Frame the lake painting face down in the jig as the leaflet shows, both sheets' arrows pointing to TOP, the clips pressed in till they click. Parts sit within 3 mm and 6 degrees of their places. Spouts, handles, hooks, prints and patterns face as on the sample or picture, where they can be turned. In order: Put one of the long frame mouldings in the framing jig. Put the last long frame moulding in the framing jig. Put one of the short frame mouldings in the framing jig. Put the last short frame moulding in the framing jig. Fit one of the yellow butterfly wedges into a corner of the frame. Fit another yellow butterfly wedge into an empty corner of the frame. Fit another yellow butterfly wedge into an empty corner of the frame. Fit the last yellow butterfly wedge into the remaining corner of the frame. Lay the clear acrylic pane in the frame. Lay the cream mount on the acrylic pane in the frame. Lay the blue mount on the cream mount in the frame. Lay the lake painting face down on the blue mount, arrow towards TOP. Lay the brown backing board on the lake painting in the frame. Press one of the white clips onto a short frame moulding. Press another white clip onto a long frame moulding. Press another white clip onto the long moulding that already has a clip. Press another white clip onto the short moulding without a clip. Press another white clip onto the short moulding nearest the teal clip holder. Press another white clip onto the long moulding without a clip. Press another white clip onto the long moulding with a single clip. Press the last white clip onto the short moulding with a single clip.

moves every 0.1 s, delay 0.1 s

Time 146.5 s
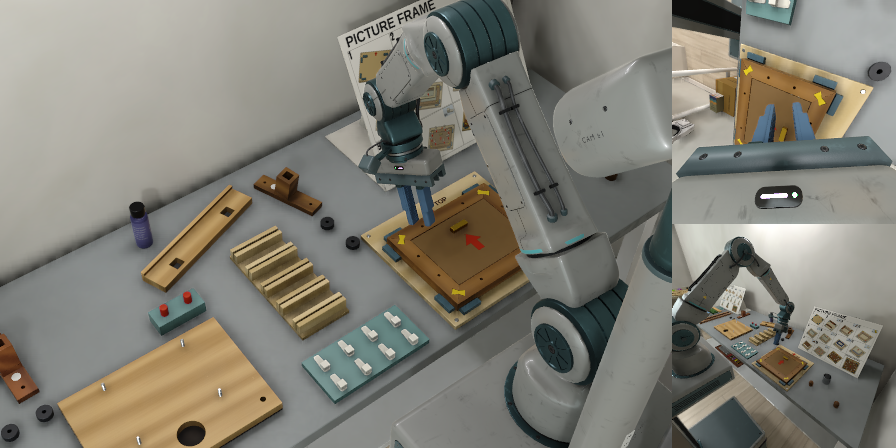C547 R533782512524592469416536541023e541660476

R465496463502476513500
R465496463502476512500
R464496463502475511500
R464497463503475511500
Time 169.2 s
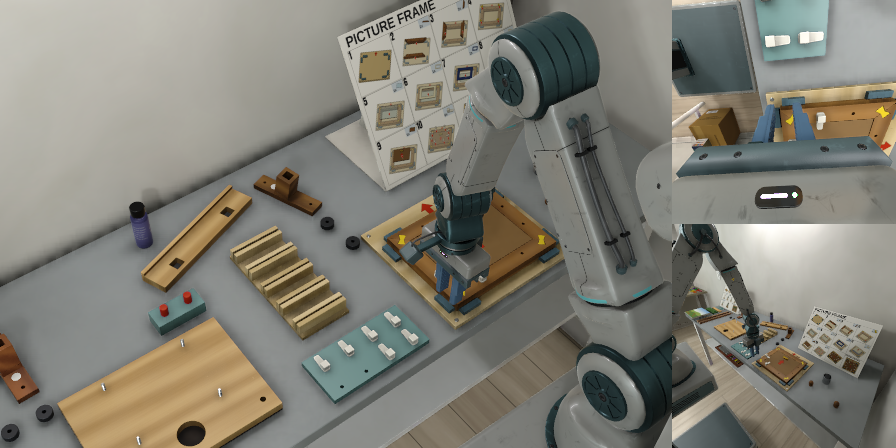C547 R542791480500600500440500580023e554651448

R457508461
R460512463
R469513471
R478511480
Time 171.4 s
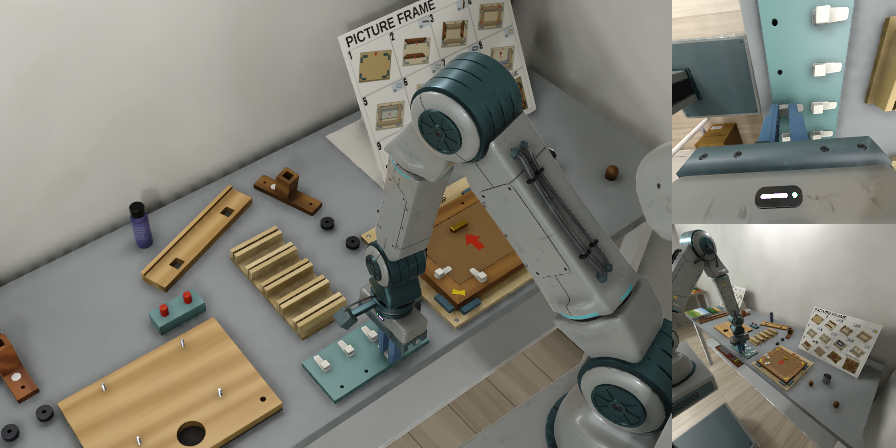C547 R521803462500600500440500580012e536659442

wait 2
R501490501
R504480503
R514474512
R526477522e530483505
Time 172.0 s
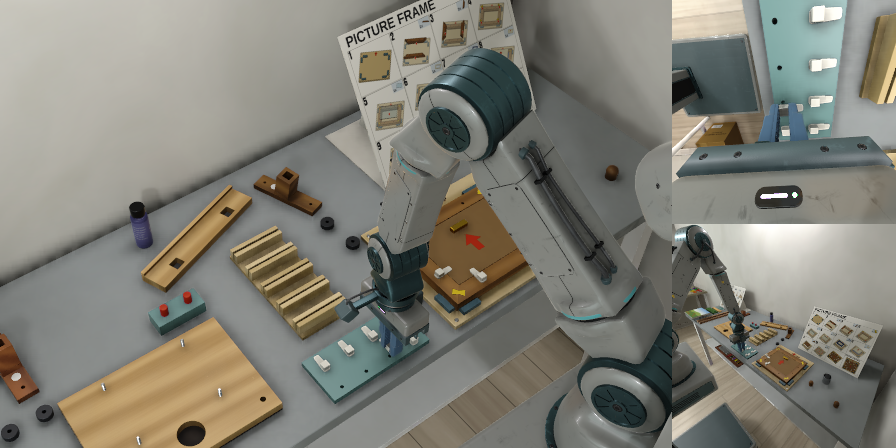C547 R523796464500600500440500580012e540654440

R536483531
R540489534
R541494535
R541496536
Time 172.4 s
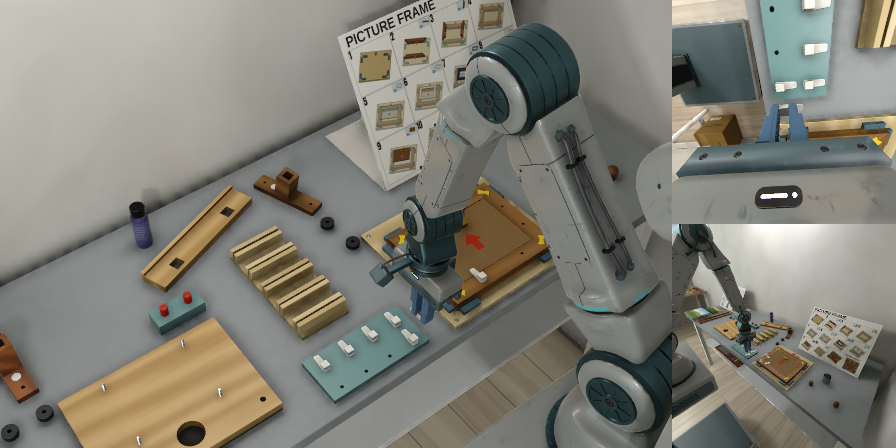C547 R538791477500600500440500580012e553650447

R542498536
R542498536
R542499535
R541499535
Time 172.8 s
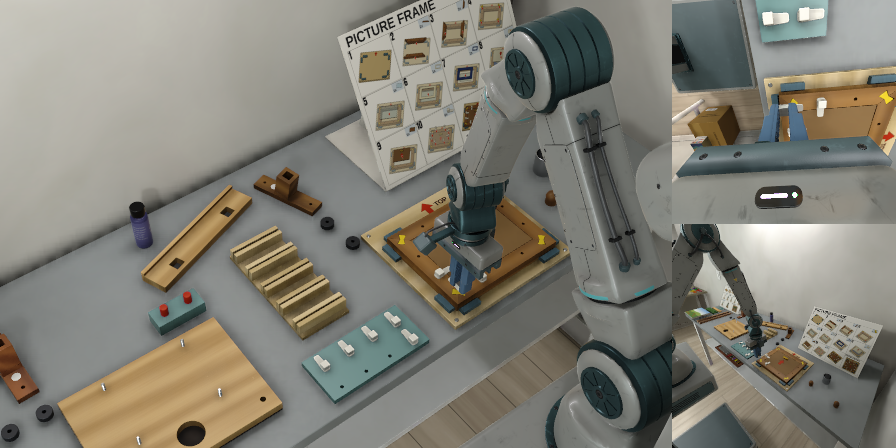C547 R555790491500600500440500580012e564651455

R541501536
R541503536
R540506535
R537507532
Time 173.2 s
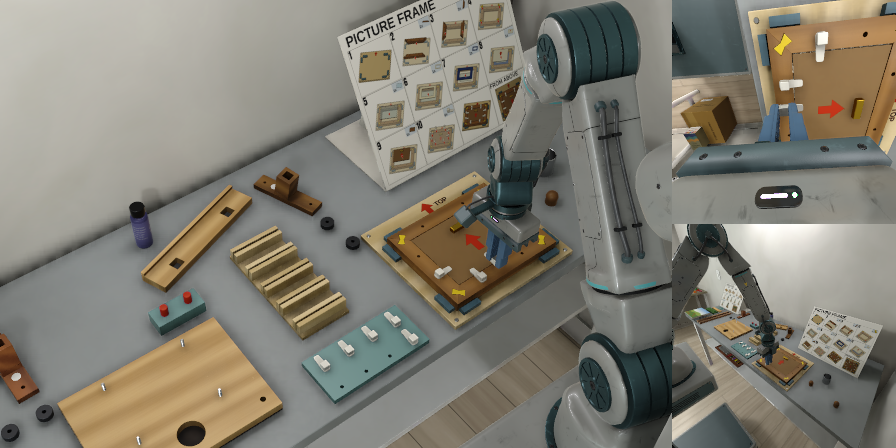C547 R572791505500600500440501580012e574654463

R530507526
R521506518
R511503510
hold
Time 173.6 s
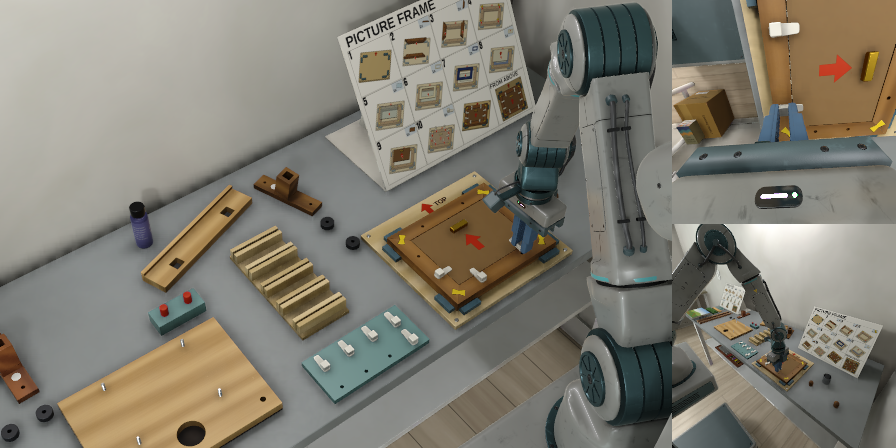C547 R581794513500600500440500580012e579658469

hold
hold
hold
R500504500
R500508499
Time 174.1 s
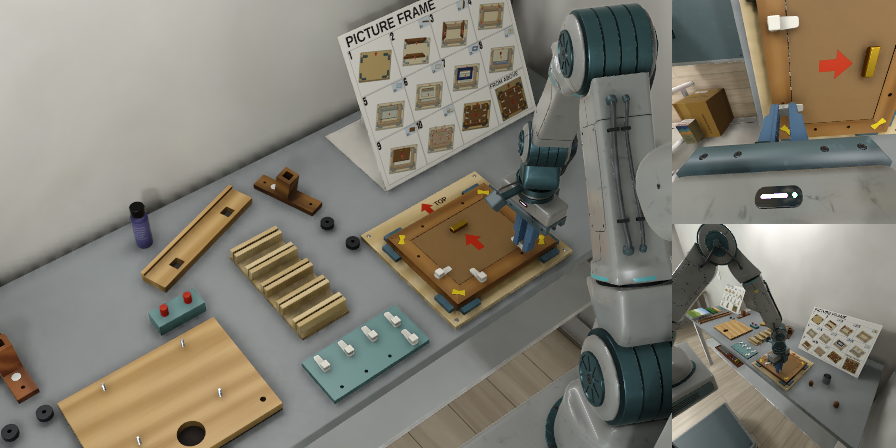C547 R581794513501600500440500580012e579659469

R501509499
R501507500
R500504500
hold
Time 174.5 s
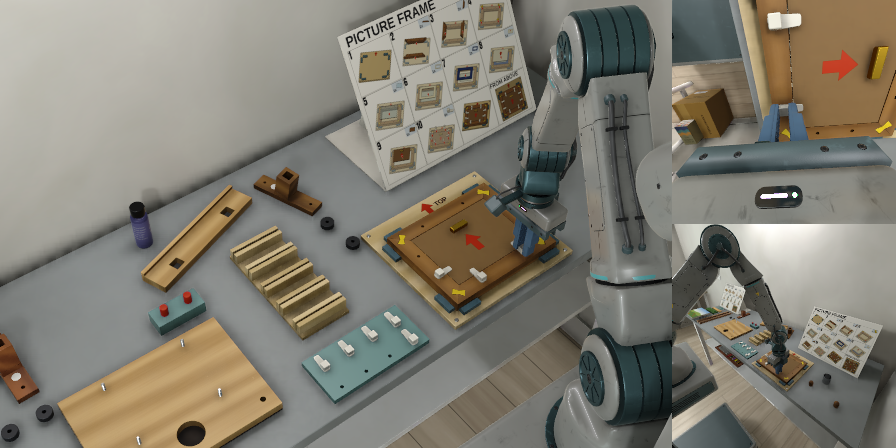C547 R582797513500600500440500580012e580660471

R500500500501500500500
hold
hold
hold
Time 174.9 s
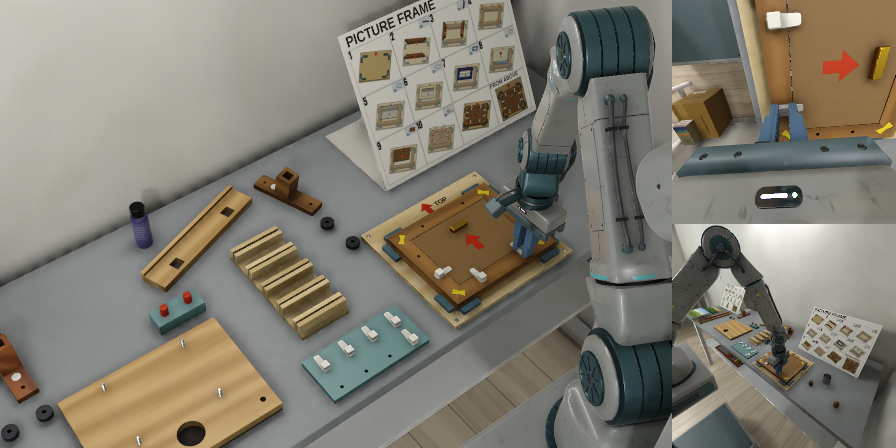C547 R582797513500600501440500580012e580660471

R500504500
R500508500
R500511500
R500514500
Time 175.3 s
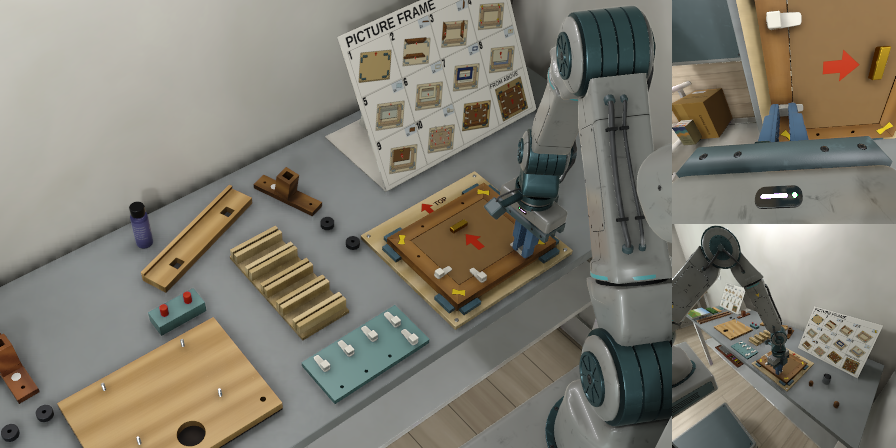C547 R582797513500600501440499580012e580661471

R500517500
R500518500
R500518500
R500517500
R500514500
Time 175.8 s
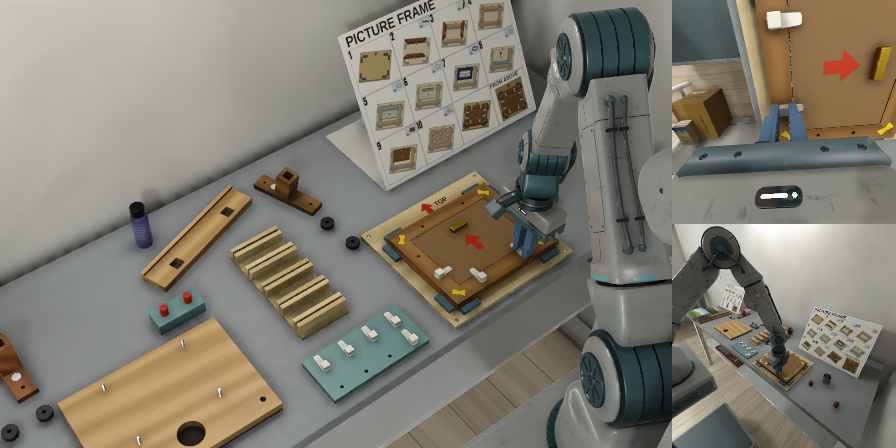C547 R582798513500600501440499580012e580661472

R500509500
R500505500
R500502500
R500501500
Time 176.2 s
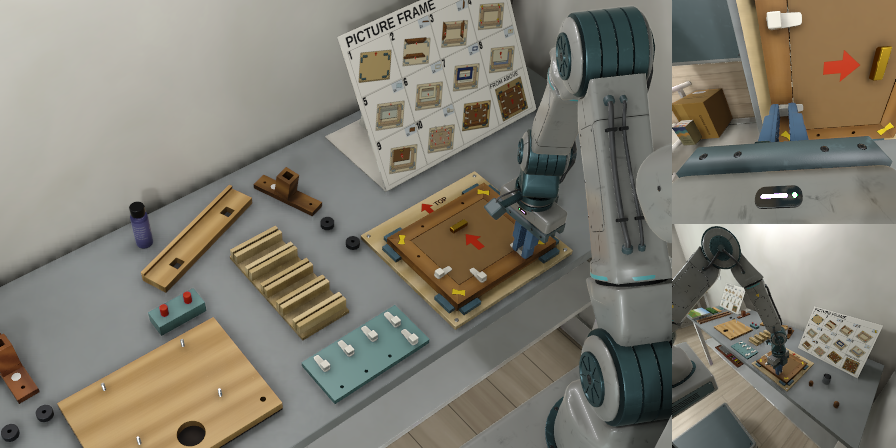C547 R582798513500600501440500580012e580661471

hold
hold
R500501500500500500511
hold
hold
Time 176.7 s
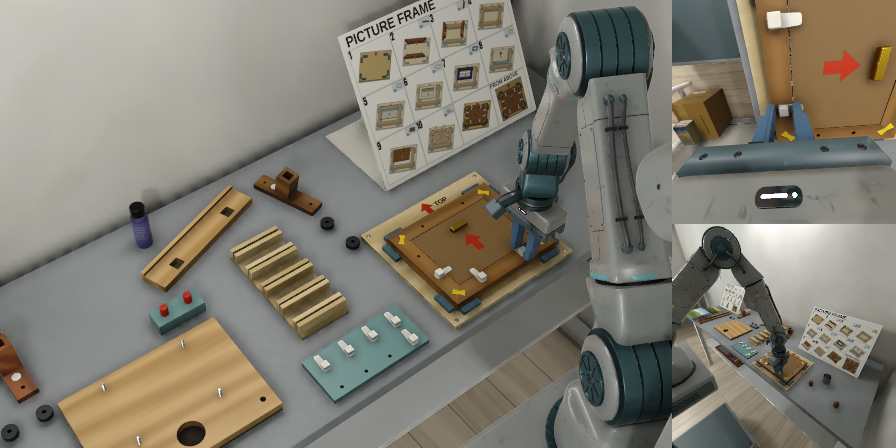C547 R582798513500600500440500580023e580661471

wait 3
R497490498
R492482493
R479481481e491483481
R466489470
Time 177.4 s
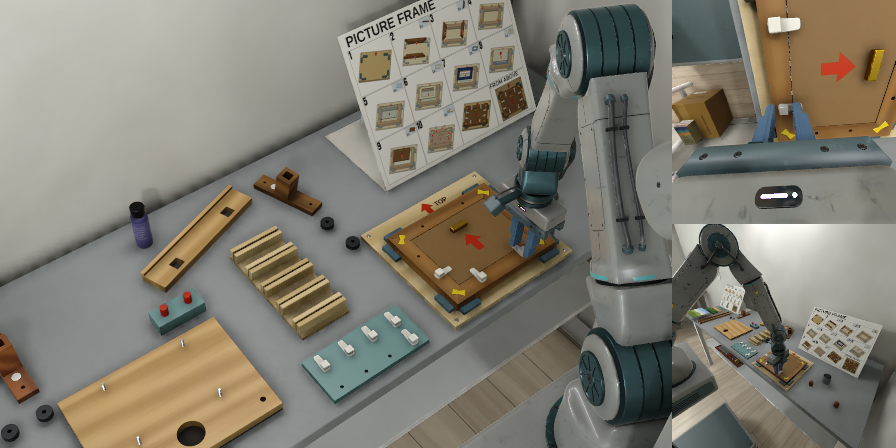C547 R580793512500600501440500580023e578656466

R457495463
R455497460
R456499460
R456501460
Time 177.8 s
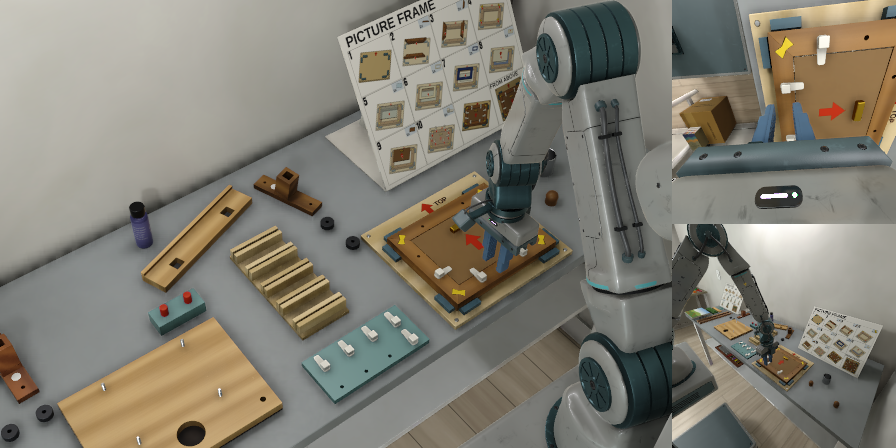C547 R563791497501600501440500580023e567652458

R455503460
R455505460
R457508462
R460511465
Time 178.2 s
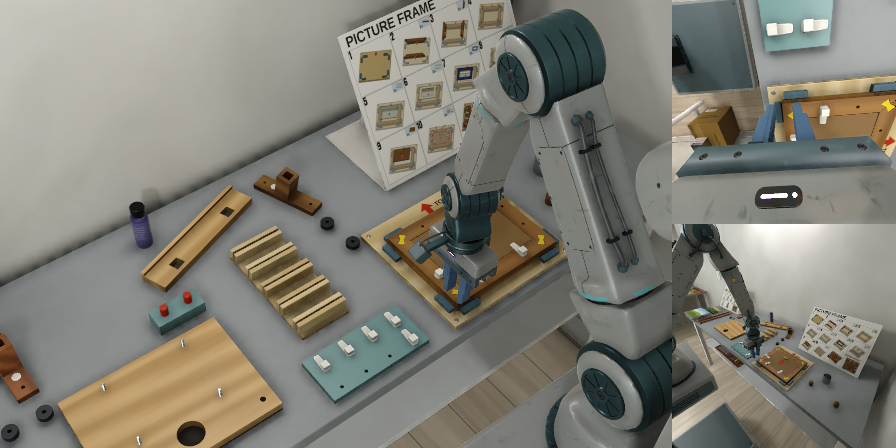C547 R545792481501600501440500580023e554651449

R469512471
R478511480
R489507490499500501500
R495503497
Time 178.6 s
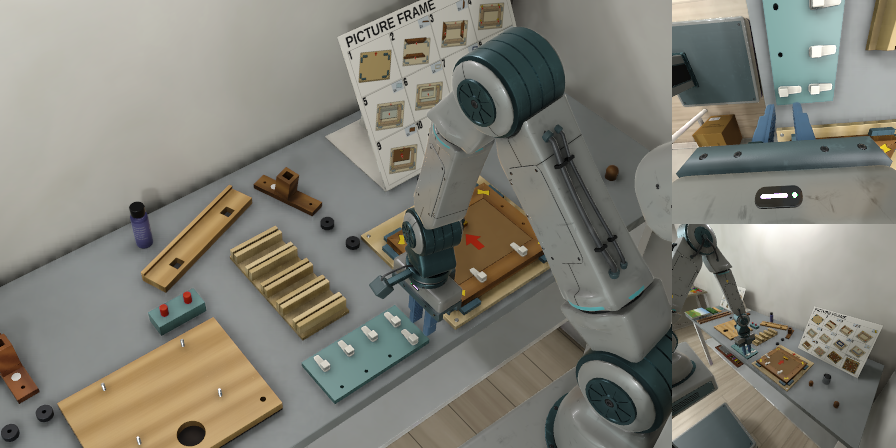C547 R533797470501600501440500580023e546654446

hold
R500499500500500500500
hold
hold
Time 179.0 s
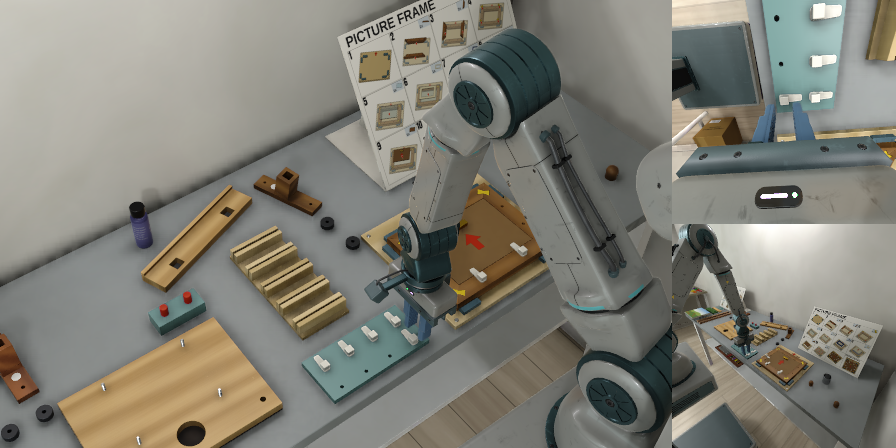C547 R532797470500600500440500580023e546654447

R498506499
R496511498
R496514498
R498512499
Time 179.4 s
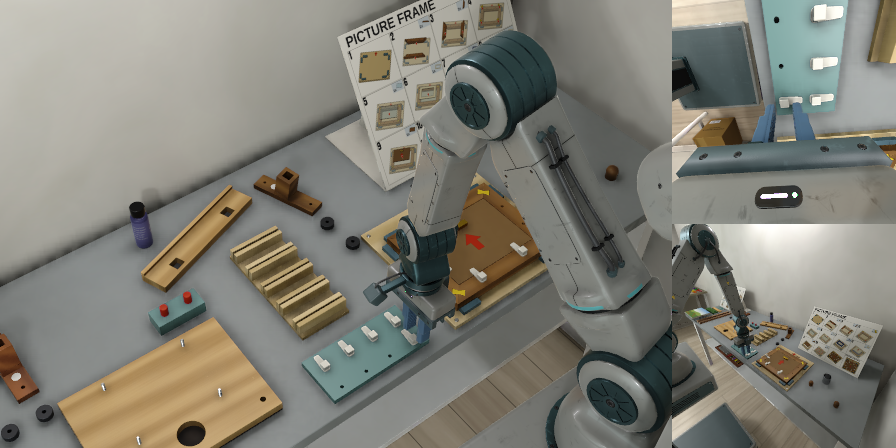C547 R531800470500600500440500580023e544656449

R499508500
hold
R500500500
hold
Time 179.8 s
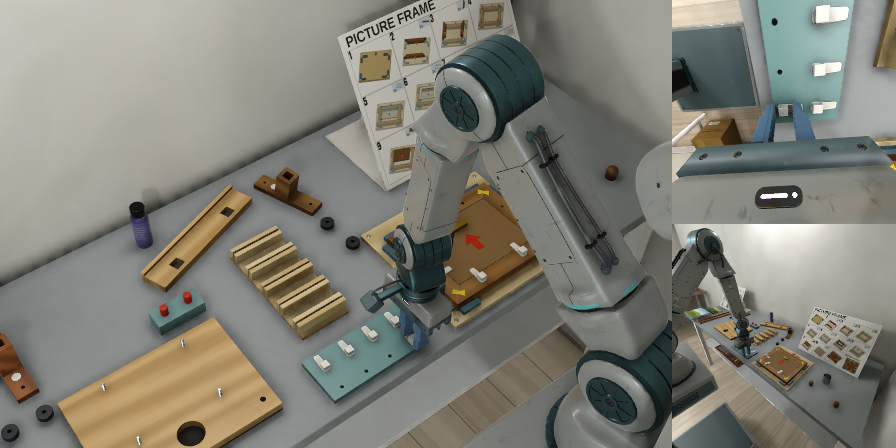C547 R531803469500600500440500580023e543658450

hold
R500500500500500500478
hold
hold
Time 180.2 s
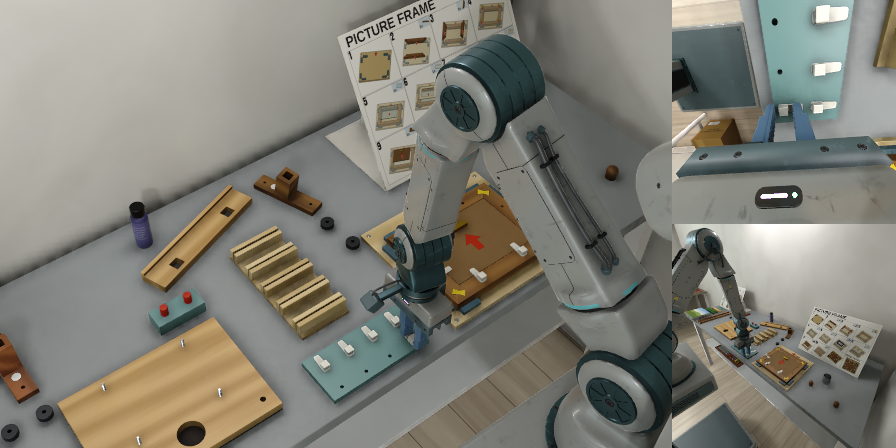C547 R531802469500600500440500580012e543658450

hold
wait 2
R501490501
R503480503500498500500
R512475513500490500500
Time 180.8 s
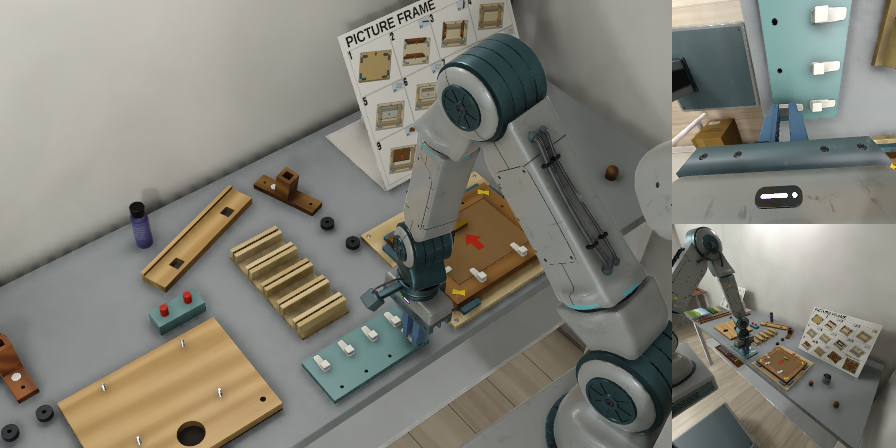C547 R531799470500600500439500579012e545655448

R522477524500482500500
R529483534500476500500
R531489537500473500500
R532494538500472500500
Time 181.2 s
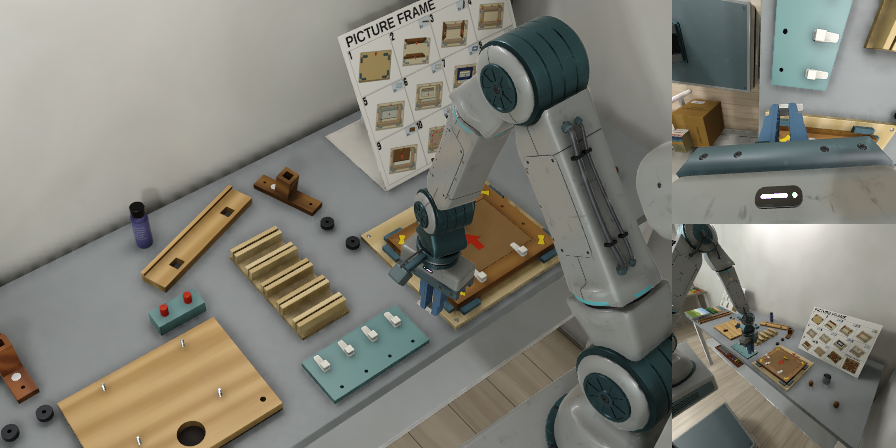C547 R542792481500600500418500558012e557651451

R532496538500473500500
R532498538500473500500
R532499537500473500500
R532499537500473500500
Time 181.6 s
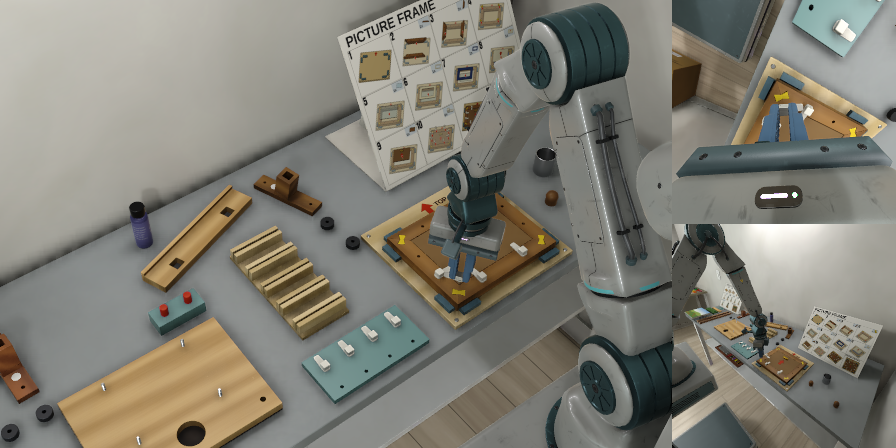C547 R555790497500600500403500524012e570653460

R532498537501472500500e536508518
R532498537501472500500
R532499538501472500500
R532501538500473500500
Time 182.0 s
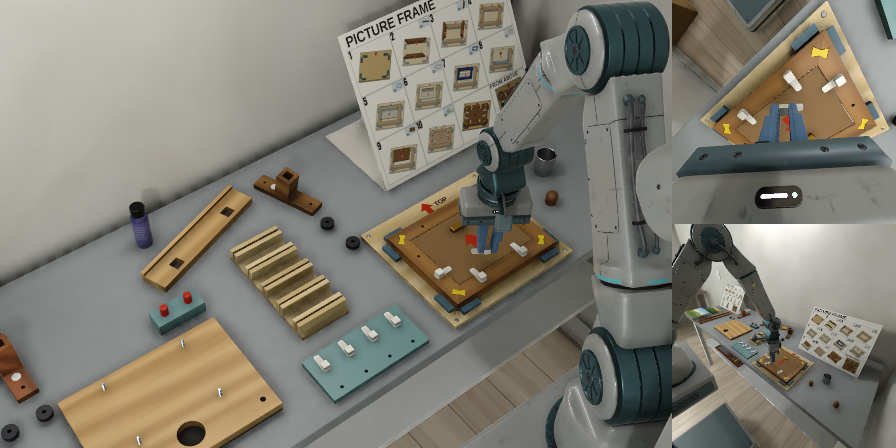C547 R568790512500600500401500485012e584656467

R532504537500473500500
R531506536500474500500
R529508534501475500500
R523507527501480500500
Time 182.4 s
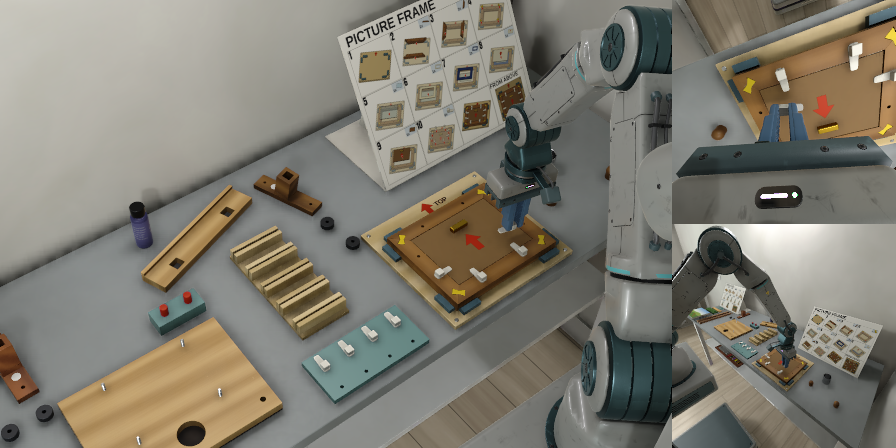C547 R580792526500600500413500451012e596663474

R517506519501485500500
R508502510
R503501504500497499500
hold
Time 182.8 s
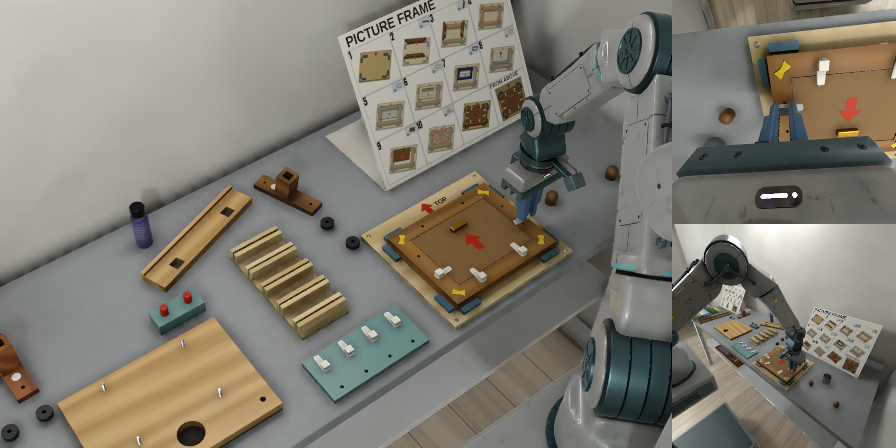C547 R585793531500600501420500440012e600666476

hold
hold
R500504499
R499508499
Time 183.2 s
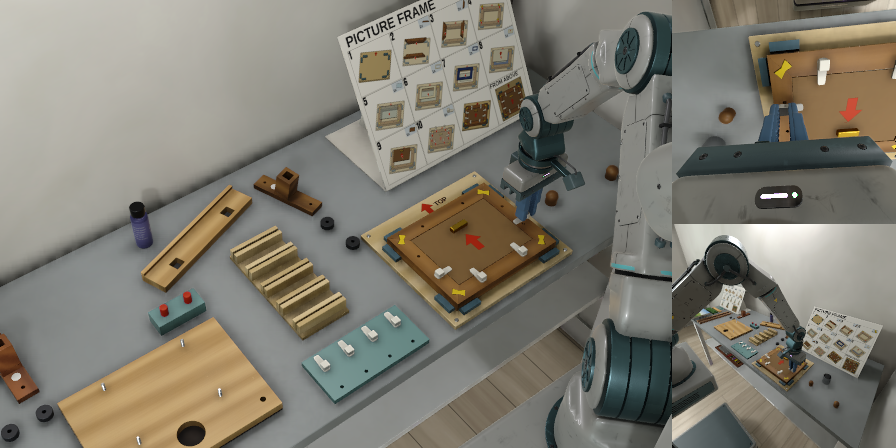C547 R585794531500600501420501440012e600667476

R499510499
R500507500
hold
R500501500
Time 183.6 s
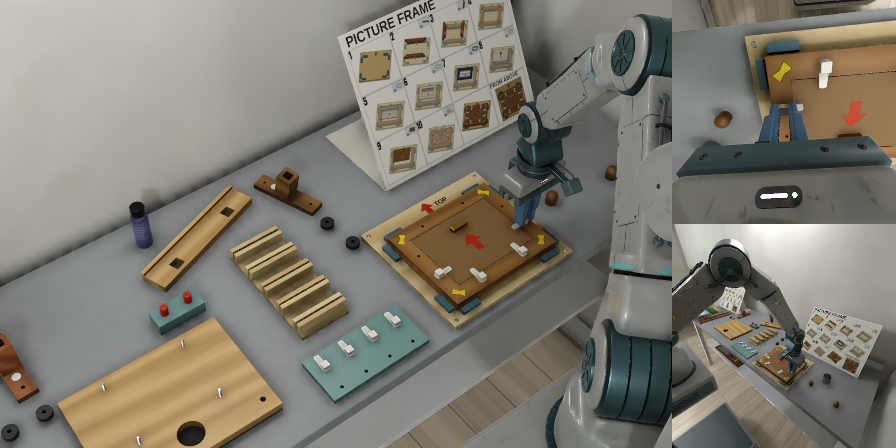C547 R585797531500600500420501440012e600668478

hold
hold
R500505500
R500509500
R500511500
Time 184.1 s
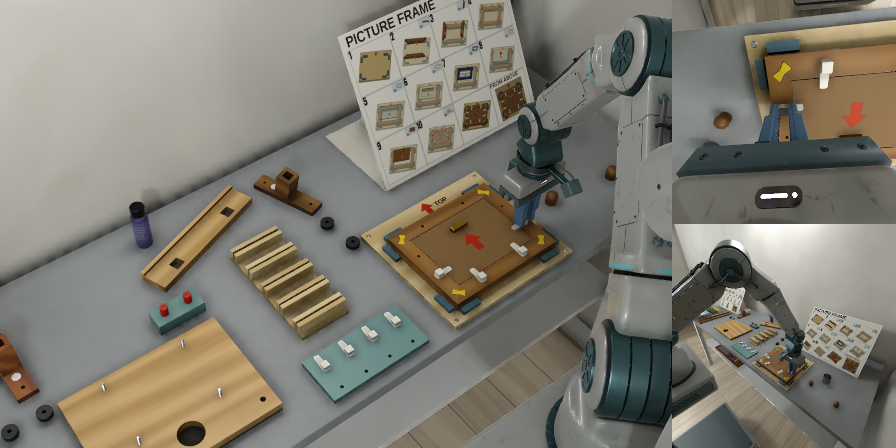C547 R585797531501600501420501440012e599669478

R500514500
R500517500
R500519500499500500500
hold
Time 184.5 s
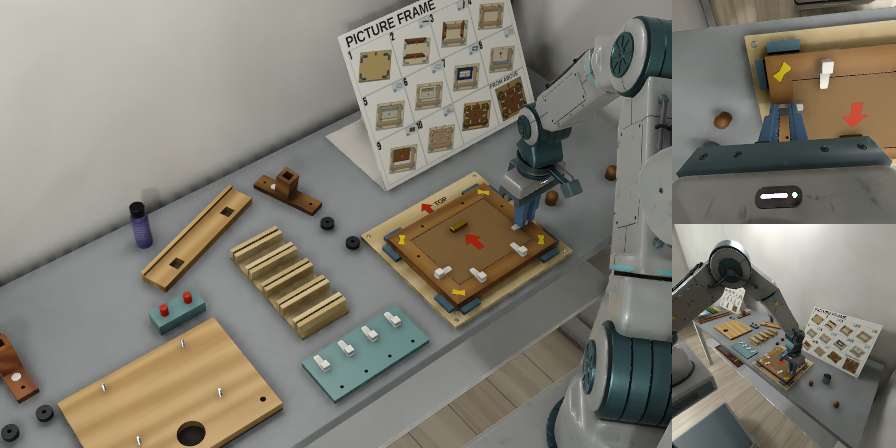C547 R585798531501600501420501440012e599669479

R500517500
R500514500
R500510500
R500505500
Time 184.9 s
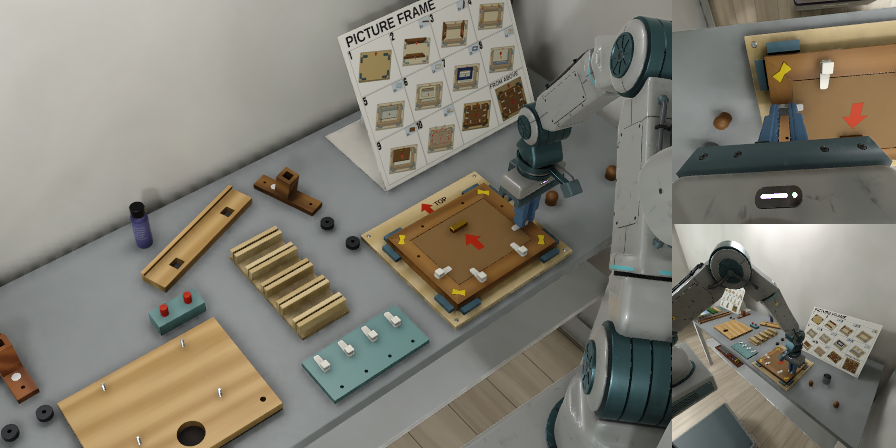C547 R585797531501600500420501440012e599669479

R500502500
R500501500
hold
hold
R500501500500500499511
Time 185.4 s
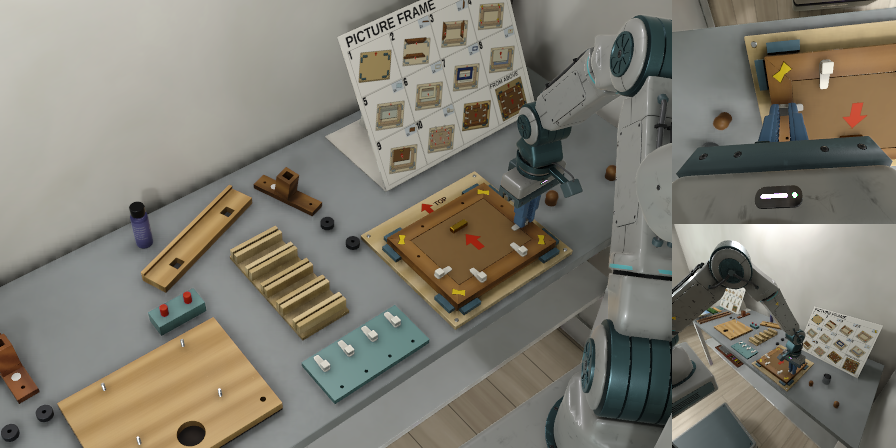C547 R585797531501600500420500440012e599669478

hold
R500501500500500500500
hold
hold
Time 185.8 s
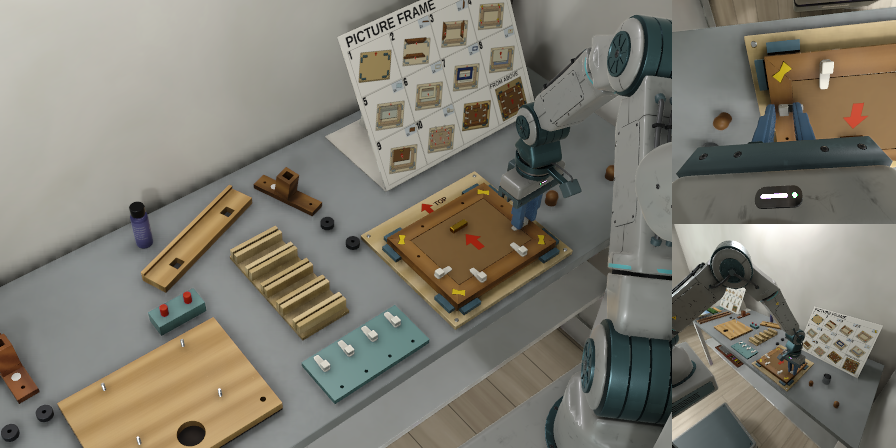C547 R585798531501600500420501440023e599669478

hold
R497490497
R492482493
R478482481
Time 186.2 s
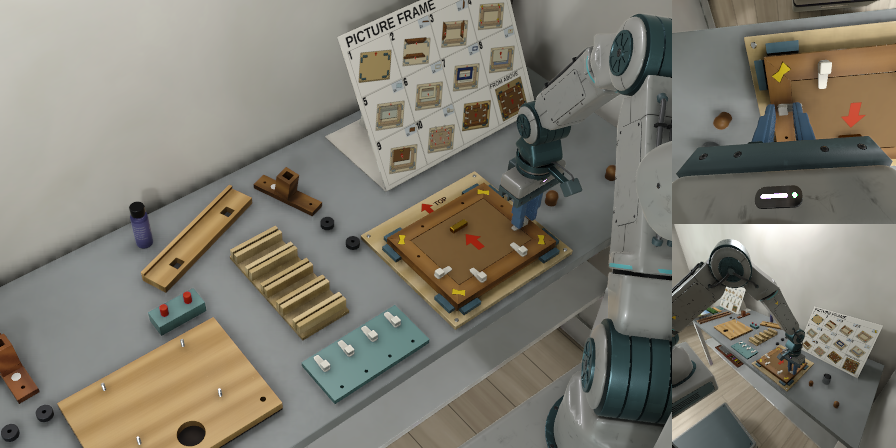C547 R584794530501600500420501440023e599666476

R464490470
R455495463
R454496461
R455497460
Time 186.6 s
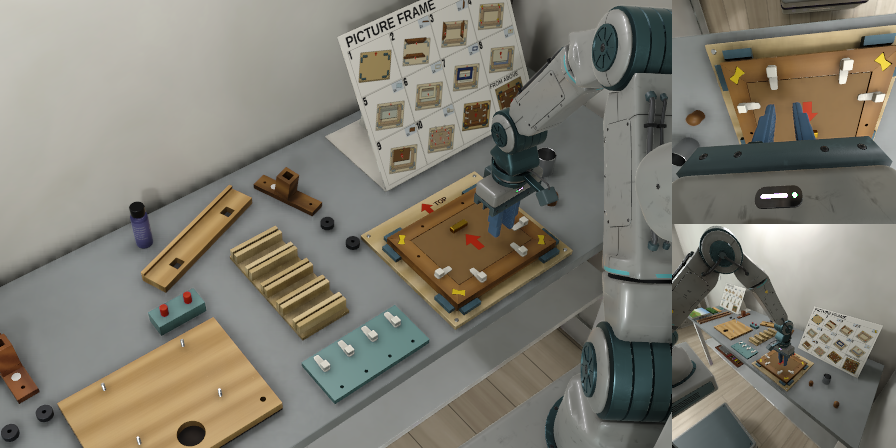C547 R568791517501600500420501440023e588659471

R455497461
R454498461
R453499461e471493487
R454501461e470495487
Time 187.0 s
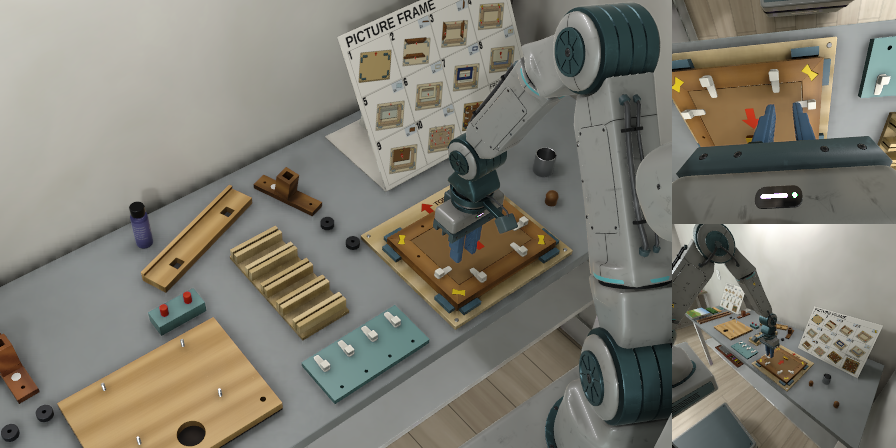C547 R549790501501600500420501440023e575655464

R454502461
R454502461
R454502461
R455502462
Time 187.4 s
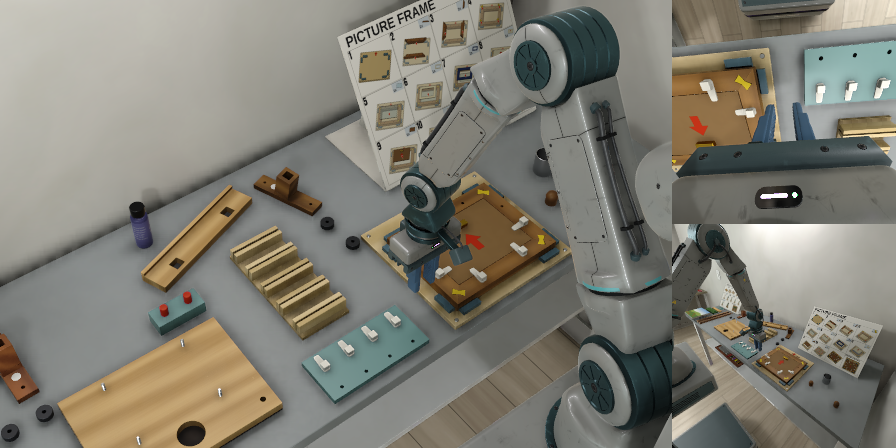C547 R530791485501600500420501440023e561654458

R454503461
R453503461
R454504461500500501500
R456507463
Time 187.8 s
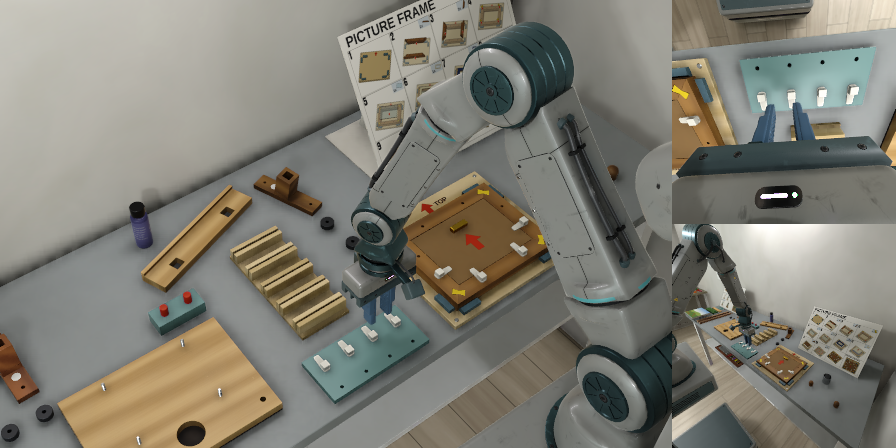C547 R512792470501600500420501440023e547655449

R459510465
R467511472
R476510480
R488506490
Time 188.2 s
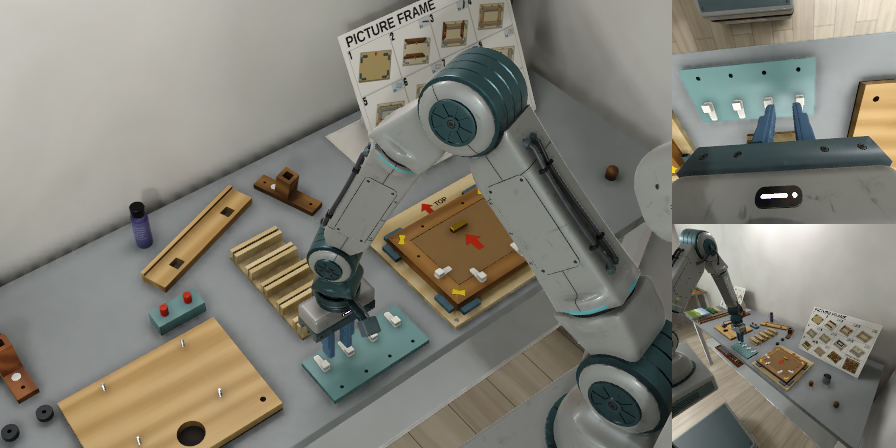C547 R498796458500600500420501440023e536659443

hold
hold
hold
hold
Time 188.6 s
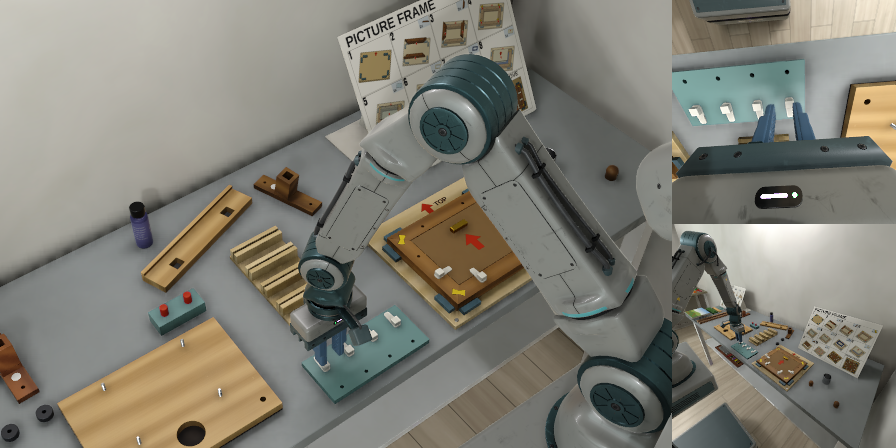C547 R497797457500600500420500440023e535659443

R497506499
R495511497
R495514497
R497512498
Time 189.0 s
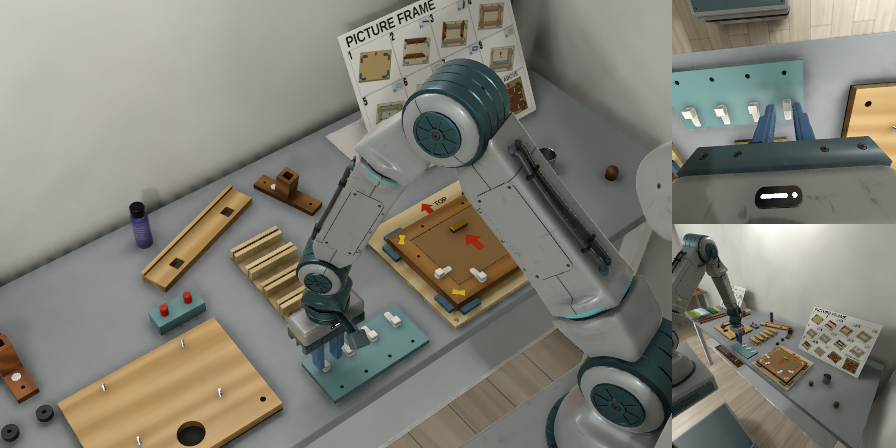C547 R495800456500600500420500440023e532662443

R499508499
hold
hold
hold
R501500501500501500478
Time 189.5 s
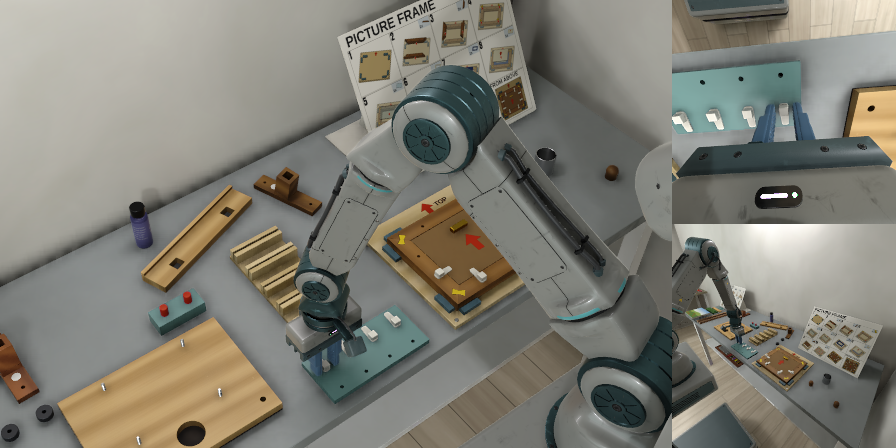C547 R495802456500600500420500440023e531664443

hold
R500500500
R500500500
hold
hold
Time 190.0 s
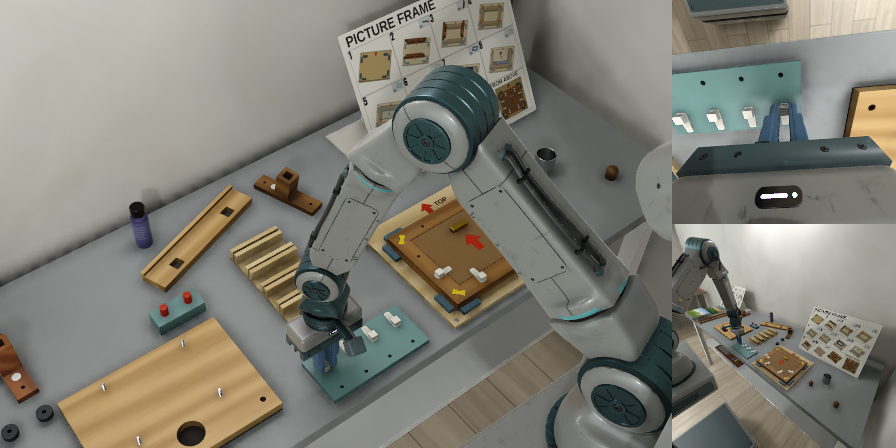C547 R495803456500600500420500440012e531664443

R501490501
R503480503500502500500
R511474514500511500500
R520477526500521500500
R526484535500528500500
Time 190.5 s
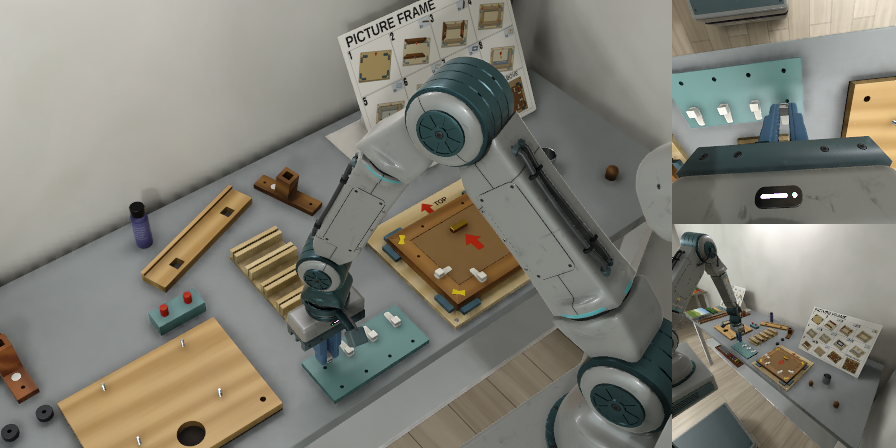C547 R498795460500600500414500448012e538657443

R527489537500531500500
R528494538500532499500
R528496538500531499500
R528498539500530500500
